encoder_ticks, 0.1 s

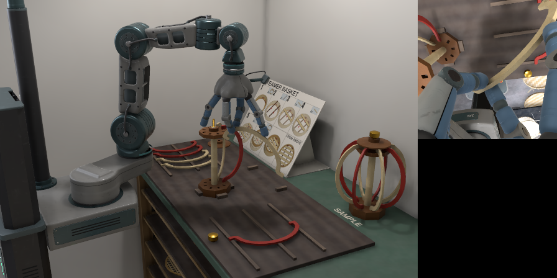R joints -23 64 -2 96 6 87 101, 442 -147 283, -1 0 -100, -85 -53 1, 2, tips 0 -12 157, 98 0 156, 0 9 157, -97 0 156. Torso joints 571. Base. Camera -287 -1317 753, 45 82 -35, 87 -49 -2
1790,2774,2020,3140,2113,3035,3197,2,0,-12,157,98,0,156,0,9,157,-97,0,156,571,0,0,2048

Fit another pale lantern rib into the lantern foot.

1771,2720,2036,3082,2062,3079,3255,0,0,-6,154,98,0,156,0,0,153,-97,0,156,571,0,0,2048
